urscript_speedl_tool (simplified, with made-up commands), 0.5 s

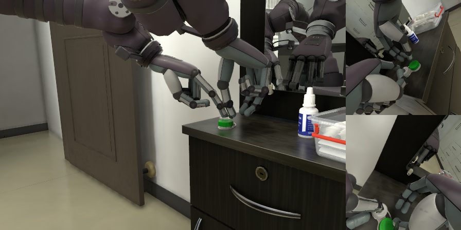R 126 133 621, -1 100 6, 90 -2 44, 16, tips 15 29 139, 24 60 140, 7 59 139, -9 33 69, -22 32 62. L 29 157 681, 18 98 -2, -97 18 13, 0, tips 35 -89 105, 31 -120 139, 5 -32 67, -9 -30 61, -22 -30 56. Camera 789, -1 21 98, 100 4 0

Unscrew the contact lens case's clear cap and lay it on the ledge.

right: speedl(in_tool([0.010, -0.016, 0.001, -0.02, 0.00, 0.28]), a=5)
right: rq_move(172)
right: set_thumb([0.000, -0.004, 0.001])
right: set_index([-0.001, 0.002, 0.000])
right: set_middle([0.000, 0.003, 0.001])
right: set_ring([0.000, 0.000, 0.002])
right: set_little([0.000, 0.000, 0.000])
left: speedl(in_tool([0.000, 0.000, 0.000, 0.00, 0.00, 0.00]), a=5)
left: rq_move(255)
left: set_thumb([0.000, 0.000, 0.000])
left: set_index([-0.001, 0.004, 0.001])
left: set_middle([0.000, 0.000, 0.000])
left: set_ring([0.000, 0.000, 0.000])
left: set_little([0.000, 0.000, 0.000])
